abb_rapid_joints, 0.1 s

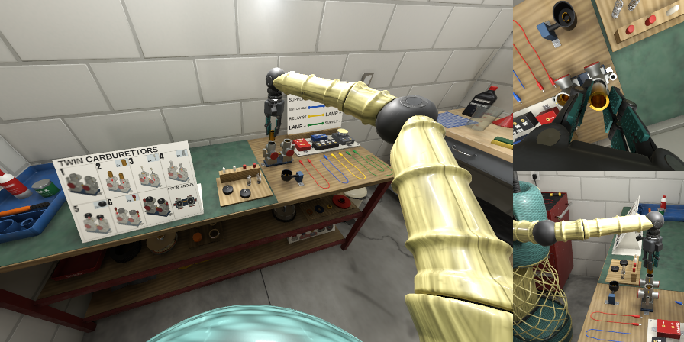R joints 107 16 76 61 108 90 -117, 936 -32 202, 0 0 -100, 34 94 1, 29. Torso joints 594. Camera 136 4 591, 77 4 -63, 6 -100 0
MoveAbsJ [107.0,16.4,76.2,61.2,108.5,90.0,-117.2], vmax, fine, tool0;
g_MoveTo 29.4;
Set_torso [594.1];

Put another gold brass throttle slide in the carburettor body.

MoveAbsJ [106.3,16.6,75.9,61.9,108.0,89.0,-117.3], vmax, fine, tool0;
g_MoveTo 25.5;
